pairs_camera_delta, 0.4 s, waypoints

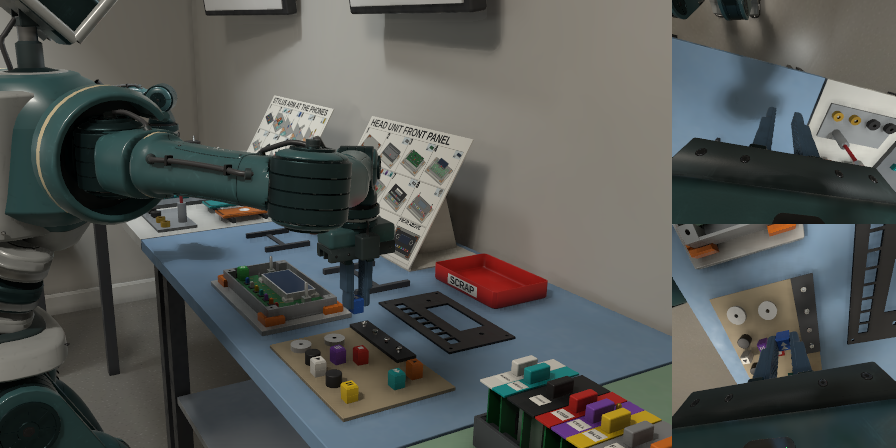R 31 116 1124, 0 96 28, 89 -13 44, 17. L -383 -75 1641, 0 96 27, -47 -24 85, 23. Base. Camera 507, 0 -96 -27

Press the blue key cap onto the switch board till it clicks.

R: position x=-95 y=-41 z=+110 rotation rx=-0.1 ry=-0.1 rz=+0.1 grip=-17 | L: position x=+0 y=+0 z=+0 | base forward=+0 left=+0 turn_left=+0.0
